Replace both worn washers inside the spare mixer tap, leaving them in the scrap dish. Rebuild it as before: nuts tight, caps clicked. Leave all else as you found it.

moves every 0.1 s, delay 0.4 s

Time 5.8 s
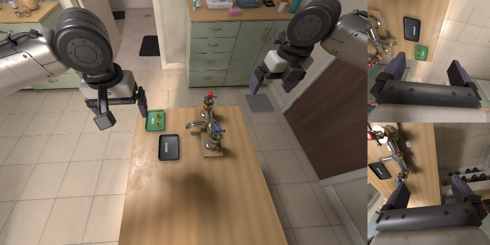C557 R564576333500600500600500506094e618542273 L459572308500600500400500494094e387540271

hold
B500495500
B500483500
B500466500
B500452500
B500445500
B499445499
B499452500
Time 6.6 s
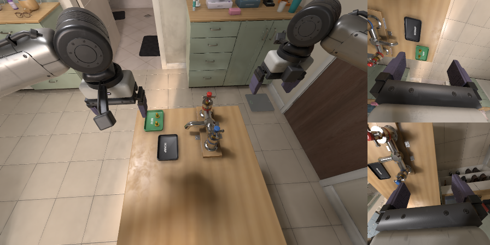C557 R564576333500600500600500506094e619542273 L459572308500600500400500494094e388540271

B500464500
B500482500
hold
hold
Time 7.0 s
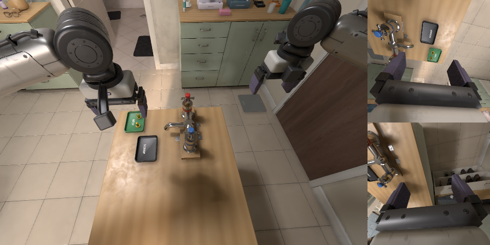C557 R564576333500600500600500506094e618542274 L459573308500600500400500494094e387540271

hold
hold
hold
hold
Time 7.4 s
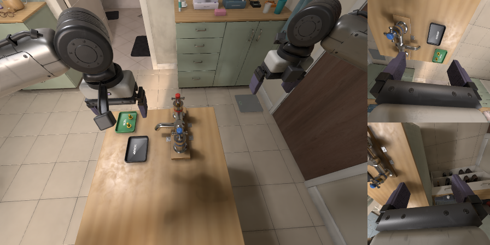C557 R564576333500600500600500506094e619542274 L459572308500600500400500494094e388540271

hold
hold
hold
R488502496500500500460 L489505500500515500460
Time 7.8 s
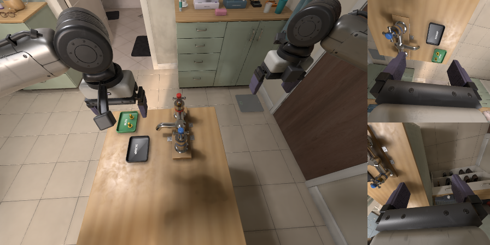C557 R564576333500600500600500506094e618542273 L459572308500600500400500494094e387540271

R474505492500500500460 L477511500500530500460
R458509487500500500460 L467516499500542500460
R449510484 L464519499500548500500
R443511482500500500460e474495518 L464522500500551500460e476520482
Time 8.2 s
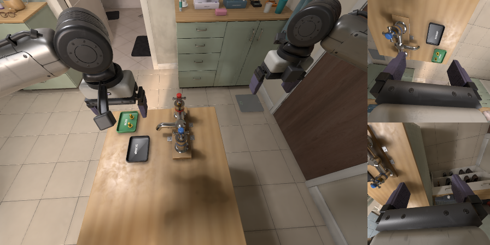C557 R563576333500600500600500506094e618542274 L458573308500600500400500501094e386541270

R441512481500499501460e469494519 L465524500500551500460e477518481
R440512481500499500464e465495520 L468528500500551500461e479519482
R440513481e462498521 L473530499500550500500e483520483
R440514481e459500520 L482529500500543500500
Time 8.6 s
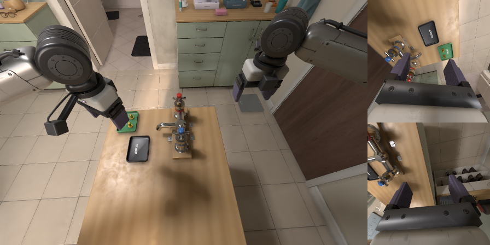C557 R543580327500600500600500506074e610542280 L444581307500600500421500561067e376550264

R442516481e457501518 L490524500500532500500
R446517483e458503516 L497514500501518500500
R452519485e462504513 L499505500501507500500
R465520489
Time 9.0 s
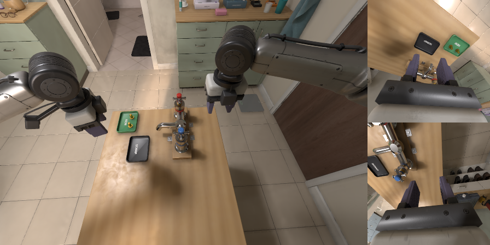C557 R518585319501600500600499507038e594540288 L433592307500600500477500597032e369558258

R479518493
R492511497
R498504499
hold
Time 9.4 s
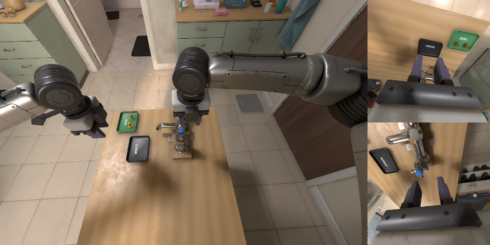C557 R499593313501600500600499507038e578542294 L432596307500600500493500600028e368560257

hold
R498511504
R496523507500500501500
R496528505
R499523502
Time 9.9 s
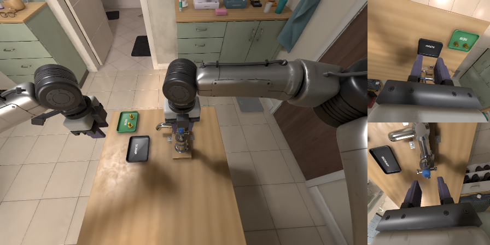C557 R497596312500600500600500507038e576543295 L432596307500600500493500600028e368560257

R500514500
hold
hold
R500500500500500500462
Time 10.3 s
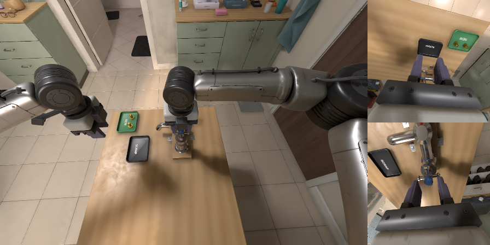C557 R495604314499600500600501507038e575549296 L432596307500600500493500600028e368560257

hold
hold
hold
hold
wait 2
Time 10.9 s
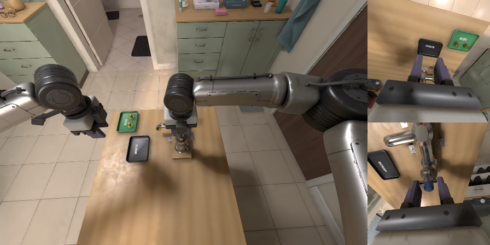C557 R495607314500600500600500507038e575550296 L432596307500600500493500600028e368560257

hold
hold
hold
R500496500
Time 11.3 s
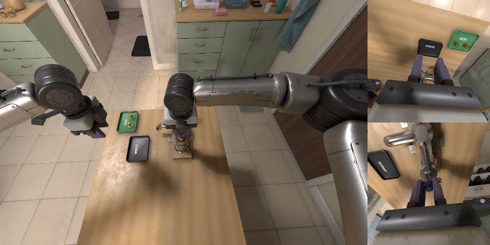C557 R495607314500600500600500507020e575550296 L432596307500600500493500600028e368560257

R500492500
R500488500
R500486500
R501490501
R500491500
R500494500
hold
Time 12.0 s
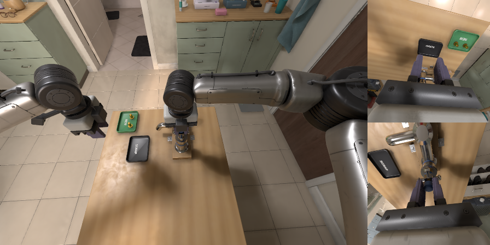C557 R495603314499600500600500507020e575548296 L432596307500600500493500600028e368560257

hold
hold
R496500487e497493499
R491499472e494491499
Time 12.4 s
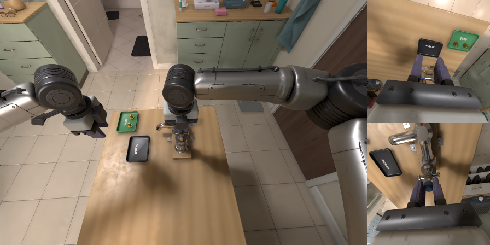C557 R495601314500600500600500507020e575547296 L432596307500600500493500600028e368560257

R486500456
R483506448499500499500
R485524452
R488543464
R494558479e486529507
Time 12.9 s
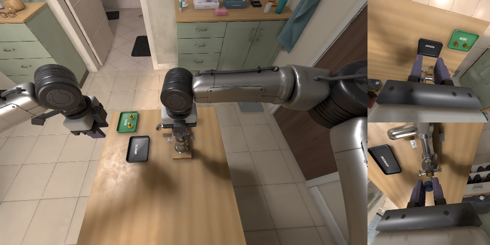C557 R493600306500600501600500507020e573545295 L432596307500600500493500600028e368560257

R497563491
R500562498
R500557500
R500545501
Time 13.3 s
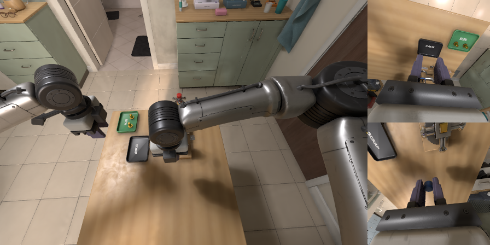C557 R487612289501600500600499507020e566551298 L432596307500600500493500600028e368560257

R500533500
R501517500
R501507501500500500512e498501500
R500501501
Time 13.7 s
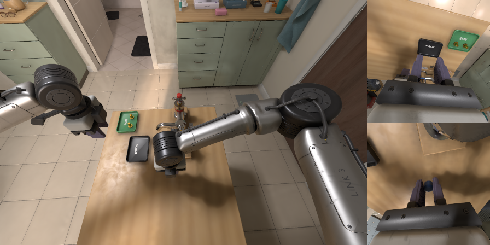C557 R487637288501600499600499507020e563566299 L432596307500600500493500600028e368560257

hold
hold
hold
hold
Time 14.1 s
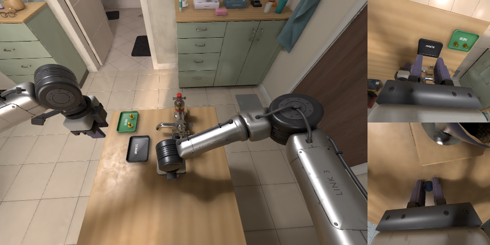C557 R487644288500600499600500507020e563568299 L432596307500600500493500600028e368560257

R500486500501500501540
R500471500
R500454501
R500445501
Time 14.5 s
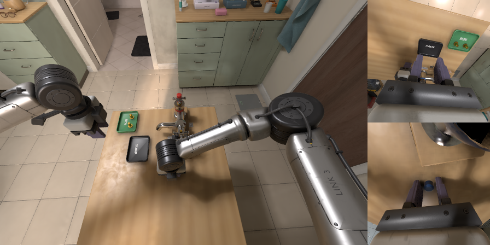C557 R487644288500600499600500507032e563568299 L432596307500600500493500600028e368560257

R501437502e507459495
R502437506
R507445522
R512458538
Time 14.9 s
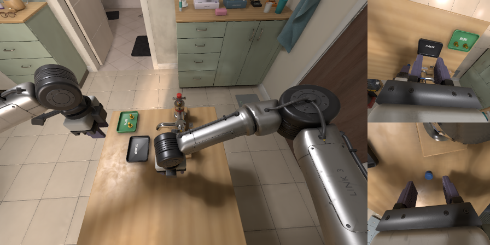C557 R487627288499600500600501507067e565559299 L432596307500600500493500600028e368560257

R516477550
R517494552500501500500
R513510540
R508518525
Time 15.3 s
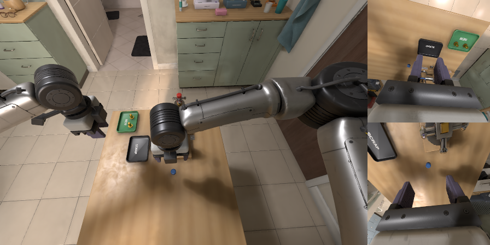C557 R490604296500600500600500507072e571546296 L432596307500600500493500600028e368560257

R503522511e499510502
R501520504500500500460
R500513500500500500460
R500506500500500500460
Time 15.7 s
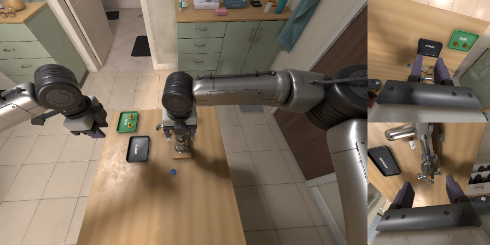C557 R495606313500600500600501506072e575549296 L432596307500600500493500600028e368560257

R499501500501500500460
R500500500500500500460
R500500500500500500490
R500500500500500500490
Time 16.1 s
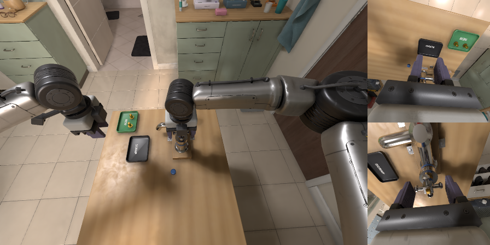C557 R495611314500600500600500506059e575552297 L432596307500600500493500600028e368560257

R500500500500500500490
hold
hold
hold
hold
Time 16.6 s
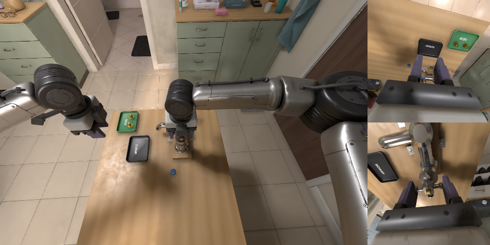C557 R495611314500600500600500506057e574552297 L432596307500600500493500600028e368560257

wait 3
R500490500
R500480500
R500474499
R502475495
R509481481
R518489465e521486492
R524497451
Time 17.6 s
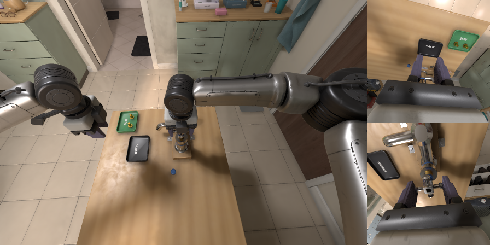C557 R495605313500600500600500506057e575549296 L432596307500600500493500600028e368560257

R527505445
R522525454
R516546468
R508561483
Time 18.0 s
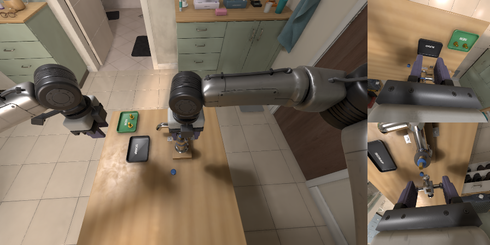C557 R501599301500600500600500506057e583543293 L432596307500600500493500600028e368560257

R503565493e494536507
R500563498e492535507
R500557500e492534505
R500545500
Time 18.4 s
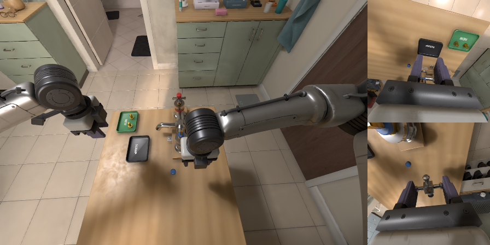C557 R509615287500600500600500506057e588552293 L432596307500600500493500600028e368560257

R500533500
R500517500
R500507501500500500511
R500501501
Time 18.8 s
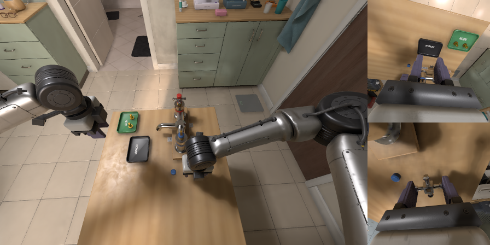C557 R509640286500600500600500506057e585566295 L432596307500600500493500600028e368560257

hold
hold
R500500500
hold
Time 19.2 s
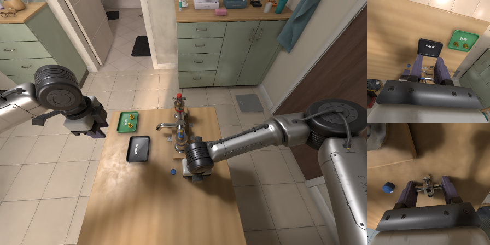C557 R508644286500600500600500506057e585569295 L432596307500600500493500600028e368560257

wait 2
R500486500
R500470500501500499488
R500453501e503469498
R500444500500501500500e505462496
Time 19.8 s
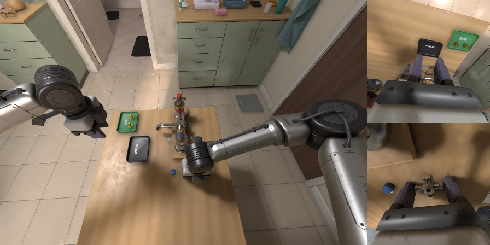C557 R508644286500600500600500506068e585569295 L432596307500600500493500600028e368560257

R499437502499507500500e506460494
R497436507500515500500e504461493
R490445521500525500500e496469495
R482456536500533500500e485476499
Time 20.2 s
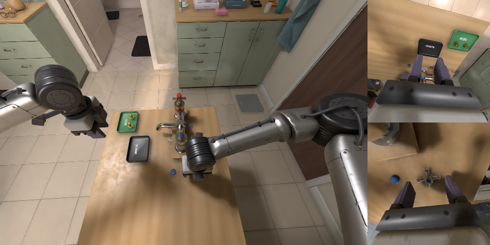C557 R508630287500600501600500506064e587558295 L432596307500600500493500600028e368560257

R475476550500537500500e475487504
R473493554500537500500e469496507
R478512545500533500500
R485524530500529500500
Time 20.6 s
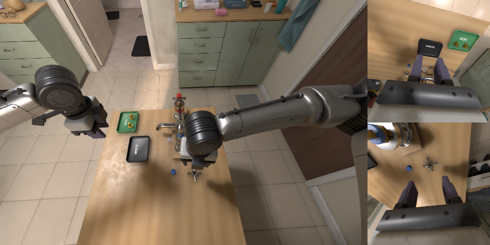C557 R506606292500600500598500480056e585545293 L432596307500600500493500600028e368560257

R493533515501524500500
R498536505501521500500
R501533500501515500500
R501527499500509500460
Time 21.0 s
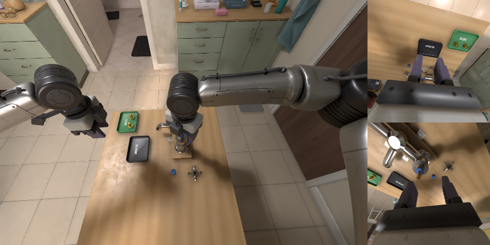C557 R496604311500600500577499436056e574546296 L432596307500600500493500600028e368560257

R500516500500504500460
R500506500500502500460
hold
R500500500500500500460
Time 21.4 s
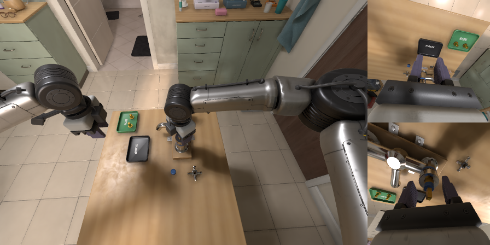C557 R495618314501600500557500418056e573553297 L432596307500600500493500600028e368560257

R500500500500499500490
R500500500500499500490
R500500500500500500490
hold
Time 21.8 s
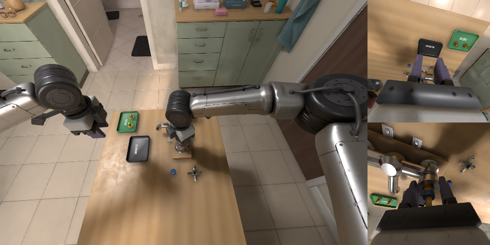C557 R495620314501600500555500416044e572554297 L432596307500600500493500600028e368560257

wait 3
R500500500500476501500e500500500
R500500500500451501500
R500500500500438501500
R500500500500438500500e503503500
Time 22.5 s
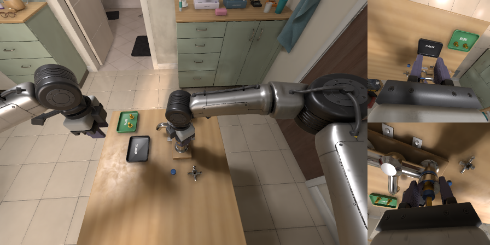C557 R495620314501600500555500417044e572554297 L432596307500600500493500600028e368560257

R500500500500438500500
R500500500500437500500
R500500500500437500500e502503500 L500500500
R499500500500437500500
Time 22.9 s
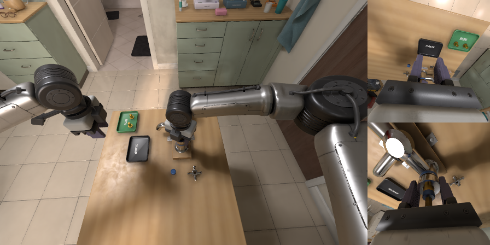C557 R495620313500600500598500478044e573555297 L432596307500600500493500600028e368560257

R499500500500438500500
R499500500500438500500e501503500
R499500500500437500500
R499500500500437500500
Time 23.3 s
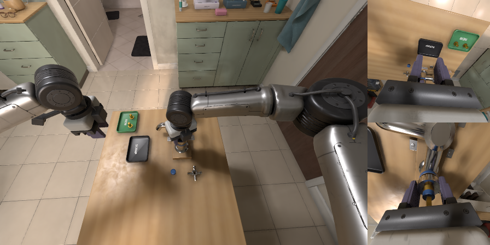C557 R495620313500600500579500562044e574556298 L432596307500600500493500600028e368560257

R499500500500438500500e500502500
R499500499500438500500
R499500499500437499500
R499500499500437499500e498503501
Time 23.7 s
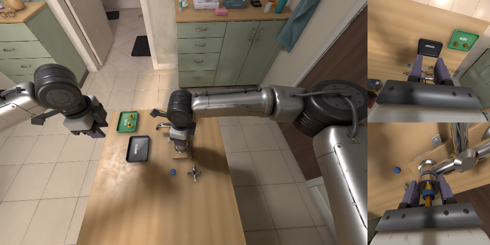C557 R495620314500600500502500600044e574558298 L432596307500600500493500600028e368560257

R499500499500437500500
R499500499500437500500e500499500
R499500499500438500500
R499500498500438500500
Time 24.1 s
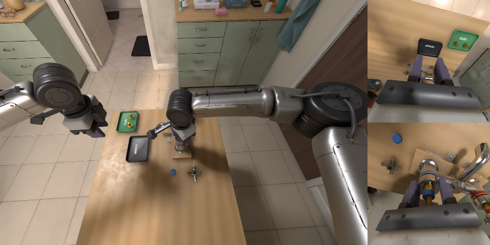C557 R495620314500600500424500565044e574559298 L432596307500600500493500600028e368560257

R499500498500438500500
R500500498500441500510e500500500
R500500499500462500507
R500500499500484500500
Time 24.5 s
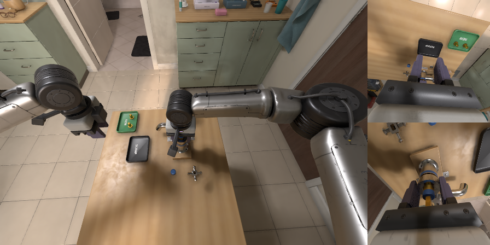C557 R495620314500600500402500482044e574560298 L432596307500600500493500600028e368560257

hold
R500500500500504500500
R500499500500524500500
R500500500500546500500
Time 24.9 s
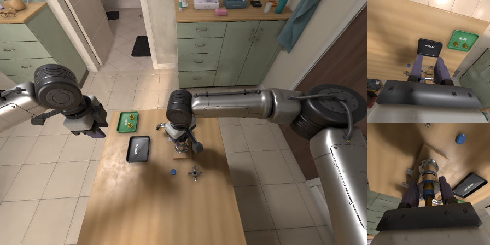C557 R495620314500600500426500433054e574560298 L432596307500600500493500600028e368560257

R500500500500558500500e499497500
R500500500500560500500
R500499500500560500500
R500500500500561500500e499497500
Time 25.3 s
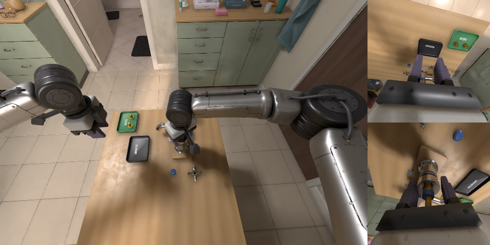C557 R495620313500600500409500459051e575561298 L432596307500600500493500600028e368560257

R500500500500561500500
R500500500500560500500
R500501500500560500500e498497500
R500500500500560500500
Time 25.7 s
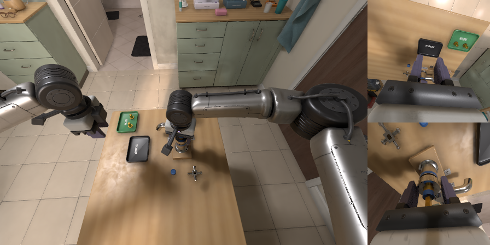C557 R495620313500600500409500542051e574560298 L432596307500600500493500600028e368560257

R500500500500561500500
R500500500500561500500e499497500
R500500500500560500500
R500500500500560500500e498495500
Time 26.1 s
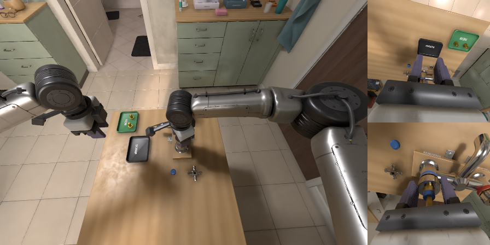C557 R495620314500600501472499596051e574558298 L432596307500600500493500600028e368560257

R500500500500560501500
R500500500500560501500e501494499
R500500500500560500500
R500500500500561500500
